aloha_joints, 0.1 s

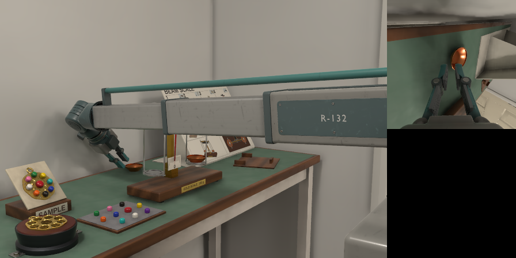R joints 8 85 263 265 -45 -80 -2, 1028 -289 43, 1 -70 -71, 1 -71 70, 14. Torso joints 626. Base. Camera -23 765 385, 58 -80 -16, -81 -59 0
[0.131, 1.478, 0.263, 0.265, -0.784, -1.404, -0.036, 0.15, 0.626, 0.000, 0.000, 0.000]

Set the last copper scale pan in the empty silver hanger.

[0.148, 1.459, 0.266, 0.267, -0.798, -1.381, -0.033, 0.15, 0.626, 0.000, 0.000, 0.000]
